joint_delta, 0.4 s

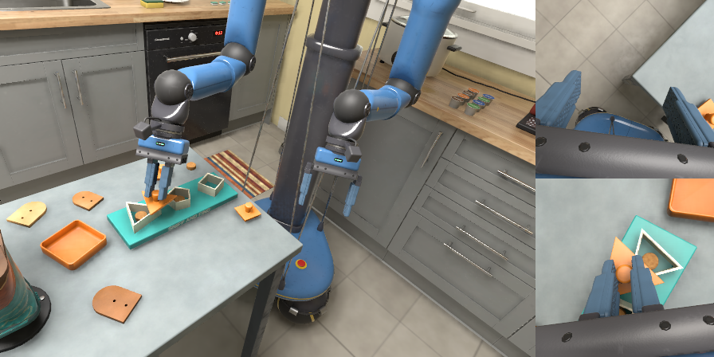R joints -1 2 99 7 -72 166, 558 -178 100, 48 13 -87, 26 -97 0, 18. L joints -18 -19 122 -13 -80 -150, 403 162 114, 45 9 -89, 20 -98 0, 94. Torso joints 727. Camera 1006 183 610, -76 -21 -61, -38 91 16

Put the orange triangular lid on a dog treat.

R541529441520525458494 L500499501500500500500
